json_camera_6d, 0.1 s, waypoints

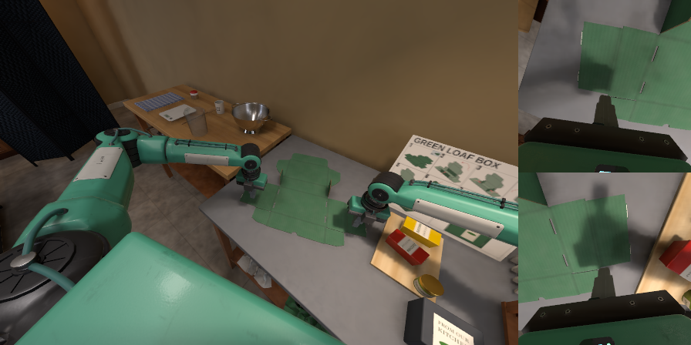R 354 186 636, -1 70 72, 95 24 -22, 0. L -26 94 725, 2 70 71, 95 21 -23, 0. Base. Head 24 45. Camera 646, 0 -70 -71
{"right": {"position": [0.354, 0.186, 0.636], "rotation": [0.325, -0.677, 0.660, 0.946, 0.240, -0.220], "gripper": 0.000}, "left": {"position": [-0.026, 0.094, 0.725], "rotation": [0.313, -0.678, 0.665, 0.950, 0.210, -0.233], "gripper": 0.000}, "base": [0.000, 0.000, 0.000], "head": [0.420, 0.786]}

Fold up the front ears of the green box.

{"right": {"position": [0.348, 0.220, 0.609], "rotation": [0.326, -0.670, 0.667, 0.946, 0.232, -0.229], "gripper": 0.000}, "left": {"position": [-0.046, 0.124, 0.702], "rotation": [0.313, -0.674, 0.669, 0.950, 0.217, -0.225], "gripper": 0.000}, "base": [0.001, 0.000, 0.000], "head": [0.419, 0.786]}
